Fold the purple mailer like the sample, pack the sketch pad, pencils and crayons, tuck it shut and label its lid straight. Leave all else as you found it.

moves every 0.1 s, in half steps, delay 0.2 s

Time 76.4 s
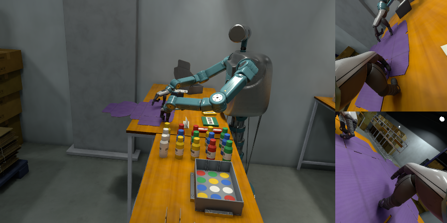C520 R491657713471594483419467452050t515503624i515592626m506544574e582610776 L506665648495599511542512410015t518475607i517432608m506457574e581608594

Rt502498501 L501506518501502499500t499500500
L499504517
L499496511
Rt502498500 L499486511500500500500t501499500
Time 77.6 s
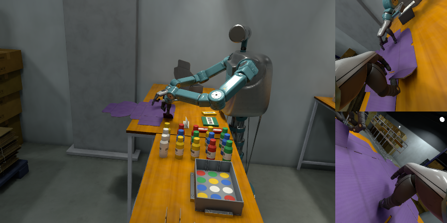C520 R491657713471594484419467452050t514503624i515592626m506544574e582610776 L507650658494599511542512410016t517475605i517432608m506457574e578604593

L505502565
L504512564t500500502
L504524561
L503532557t499502503
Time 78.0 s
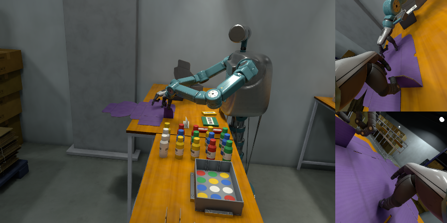C520 R491657713471594483419467452050t515503624i515592626m506544574e582610776 L508648671495599511541512410012t519472603i517432608m506457574e574604599

Rt504497501 L503540548t499503503
L502542541t499502502
L503544530
L502542520t499501500
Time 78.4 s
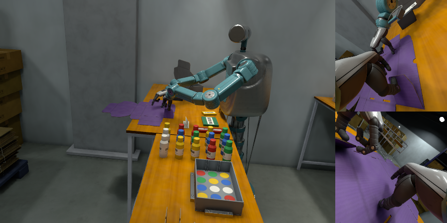C520 R491657713471594483419467452050t515502624i515592626m506544574e582610776 L509654682495599511542512410015t518474607i517432608m506457574e572608606

L499532511
L498524507
L497516503
L499506501
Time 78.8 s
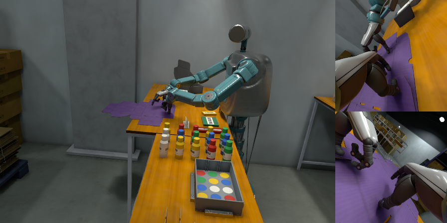C520 R491656713471594483419467452050t515503625i515592626m506544574e582610776 L509662686495599511542512410016t517475607i517432608m506457574e573611611

L498480504
Rt504496499 L498448504
L496430490
L496434471t501500500
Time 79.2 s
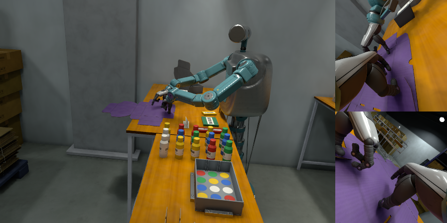C520 R491656713471594483419467452050t515502625i515592626m506544574e582610776 L509659687495599511541512410016t516475607i517432608m506457574e573611612

L494440457e496468460
L494446454
L494468470t500499499
L496490490
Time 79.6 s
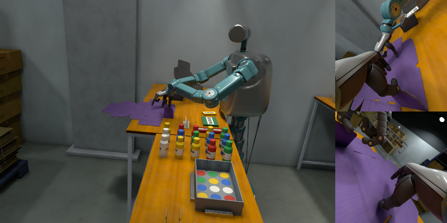C520 R491657713471594483419467452051t515502624i515592626m506544574e582610776 L509645680494599511542512410016t517475607i517432608m506457574e571605605

hold
hold
hold
hold
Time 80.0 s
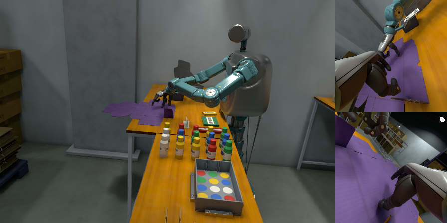C520 R491657713471594483419466452051t515502624i515592626m506544574e582610776 L508642678495599511542512410015t517475606i517432608m506457574e571603602

Rt504497501
hold
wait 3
R501494501 L486498470503484503500t499503500i499497500
R504472504 L475492439505470506500t499508501i499492500
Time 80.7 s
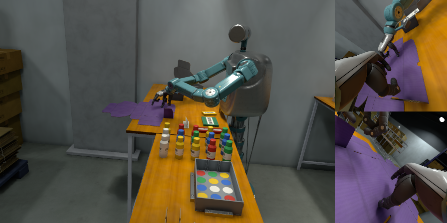C520 R491656713471594483419467452050t515502625i515592626m506544574e582610776 L508642678495599511542512410015t517474606i517432608m506457574e571603602

R508468517497510503500t501498499e512500525 L471486424507464507500t498511505i498487505
R515482535499518501500t498501500 L473486425507462507500t498515512i498484513
R519496548499520501500t497502500 L472486428504462507500t499514515i499485516
R519500550500522500500t497502500 L471488429504462507500t501511512
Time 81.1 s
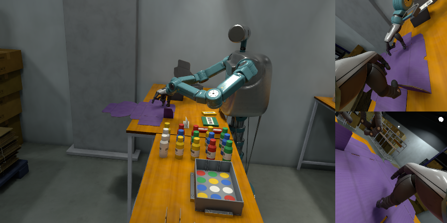C520 R492652715471594484418466454053t519500625i515592626m506544574e583610779 L504641668490599513556516419026t516482608i516424609m506457574e576603595

R517500549500522500500 L470488428504462507500t502505506
R519500548500522500500 L471488426507464507500
R519500548500522500500 L472488428507464507500t499501501
R519500548500522500500 L472488428504462507500
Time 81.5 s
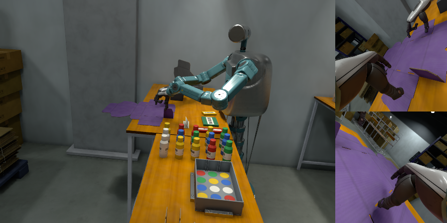C520 R496652725468594488412466468051t515502625i515592626m506544574e590614784 L498638652481597512576522439049t516497624i515409625m506457574e582602588

R519500548500522500500 L471488426504462507500
R519500548500522500500 L472488428504464507500
R519500548500520500500 L472488428504464507500
R519502548501520499500 L473496435504464507500
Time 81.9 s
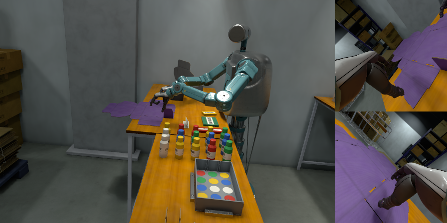C520 R500651736466594493408466483051t515502625i515592626m506544574e596618788 L491635636473596510588529462050t515498625i515409625m506457574e587602584

R518504546501520499500 L482538462504476504500
R515506540500518500500 L493582493
R509520524500512500500 L501598507
R502532509e507506496 L501590510499500501500
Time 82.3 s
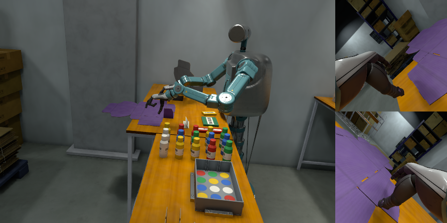C520 R504651746466594499406466497051t515502625i515592626m506544574e602620792 L486636624467594506593534485050t515498625i515409625m506457574e589605583

R500530500e502504496 L501572507
R500522497 L501554504
R501514499 L501530501
hold
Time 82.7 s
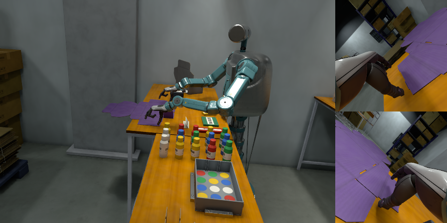C520 R505656749466594500406466502051t515502625i515592626m506544574e604621792 L486655625466594506593534485050t515498625i515409625m506457574e591612589

hold
hold
R498506489 L500508508t501501500
R497506479t501498500 L501504518
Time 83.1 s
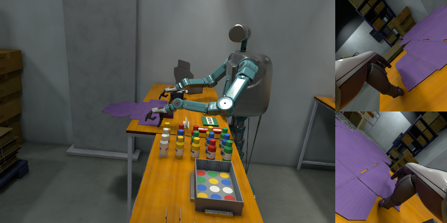C520 R505657749466594500406466502050t515503625i515592626m506544574e604621791 L486657625466594506593534485049t514497625i515409625m506457574e591613590

R495506477 L500504521t503502500
R498506483 L501504518
R499506487t504498500 L501504513t504502500
R502506493 L503504506
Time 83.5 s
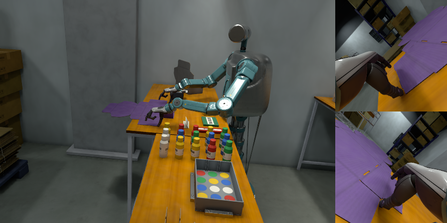C520 R505657746466594500406466502050t513503624i515592626m506544574e603622789 L486657628467594505593534485049t513497624i515409625m506457574e591614591

R516506497t506498500 L514504504t506502500
R533506495t507498500 L530504503e522502483
R551504494t508496500 L547504504t507503500
R560504494499502501500 L558504504t508504500
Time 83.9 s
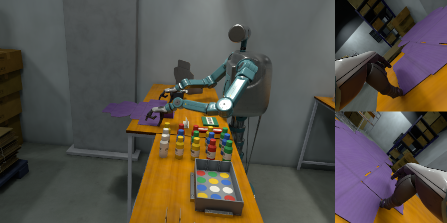C520 R506657746466594501406466502049t512504624i515592626m506544574e604622789 L487657629466594505593534485048t512496624i515409625m506457574e591615591

R565504495t509495500 L561504504501502499500
R567506493e543508518 L561504504t509505500
R564506493500502500500t510496500e543504518 L561504504
R564506493 L561504504503500500500t510505499
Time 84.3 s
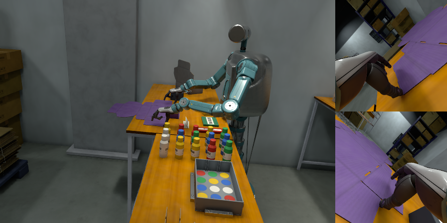C520 R517657745466594501406466502049t512503624i515592626m506544574e612625793 L498657629466594505593534484048t512496624i515409625m506457574e599615585

R567506493 L562504503
R568506492499504499500t510496500 L561504504501502499500t511505499
R567506488497508500500 L545504505501506499500
R565506482497512500500t511496500 L525504504503510500500t510504500
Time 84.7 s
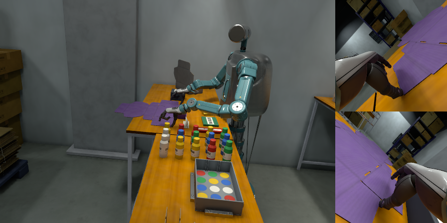C520 R531657745466594502406466502050t513503624i515592626m506544574e621625797 L510657628466594505592535483049t513497624i515409625m506457574e609614580

R565506476497516500500e538522479 L507504505504514499500t510504500
R564506472497518500500t512495499 L498504504503516497500t511504500
R554506473497516500500 L496504504501512499500
R539506478497512500500t514495499 L496504504503508500500t510502501
